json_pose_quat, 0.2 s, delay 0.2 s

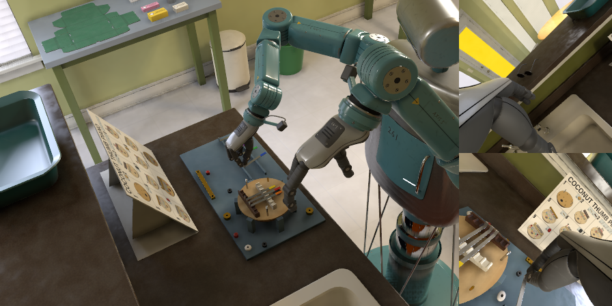R 498 -259 128, 0 0 -100, 100 -4 0, 0, tips 15 40 124, 17 52 126, 6 43 69. L 564 240 524, 0 0 -100, -100 0 0, 96, tips 15 12 123, 21 -106 124, 4 -106 125. Base. Camera 876 701 1137, -25 -69 -68, -89 44 -13
{"right": {"position": [0.498, -0.259, 0.128], "rotation": [0.000, -0.722, -0.691, -0.002], "gripper": 0.000, "thumb": [0.015, 0.040, 0.124], "index": [0.017, 0.052, 0.126], "middle": [0.006, 0.043, 0.069]}, "left": {"position": [0.564, 0.240, 0.524], "rotation": [0.001, 0.707, -0.707, 0.000], "gripper": 0.096, "thumb": [0.015, 0.012, 0.123], "index": [0.021, -0.106, 0.124], "middle": [0.004, -0.106, 0.125]}, "base": [0.000, 0.000, 0.000]}

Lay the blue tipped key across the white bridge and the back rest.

{"right": {"position": [0.526, -0.166, 0.146], "rotation": [0.001, -0.744, -0.668, 0.000], "thumb": [0.016, 0.051, 0.120], "index": [0.018, 0.041, 0.122], "middle": [0.006, 0.043, 0.064]}, "left": {"position": [0.564, 0.240, 0.525]}}
